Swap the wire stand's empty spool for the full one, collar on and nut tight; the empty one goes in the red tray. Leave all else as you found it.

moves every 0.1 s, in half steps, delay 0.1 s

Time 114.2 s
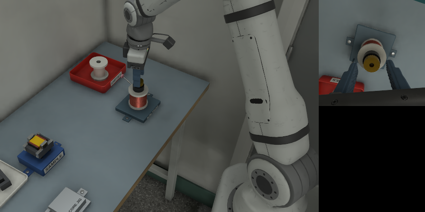C545 R493675454500600500494500400057e537561393

R511436487500408500540
R518440475500404500540
R525450464497404499535
R533462457497404499500
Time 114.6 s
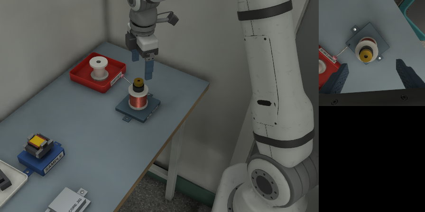C545 R496664451499600500551501414088e541557387

R537474452500404500500
R541484447500404500500
R541494445500404500500
R540498446498404501500
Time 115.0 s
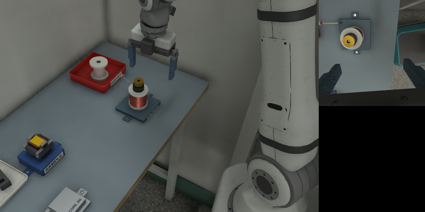C545 R504659439500600500597500475110e550550375

R540500446498404501500
R540500446500404500500
R537500450500412500500
R531500458500426500500
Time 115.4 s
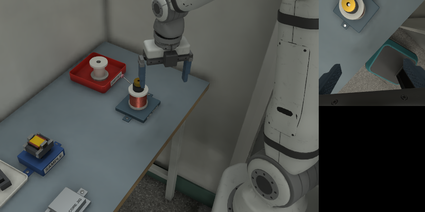C545 R512659429499600500594501535110e556547368

R518500475499456498500
R507500491499484498500
hold
R500500500500500500500
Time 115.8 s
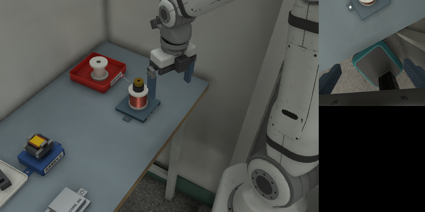C545 R515659424500600500581500559110e559546363

hold
hold
hold
hold
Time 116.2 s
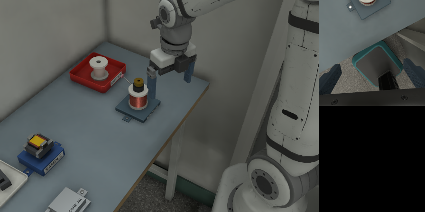C545 R515659424500600500581500559110e559546363

hold
hold
hold
hold
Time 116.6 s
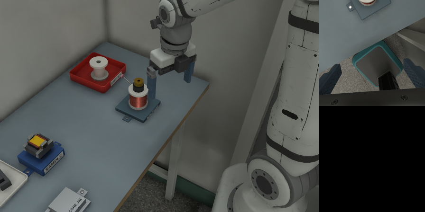C545 R515659424500600500581500559110e559546363

done
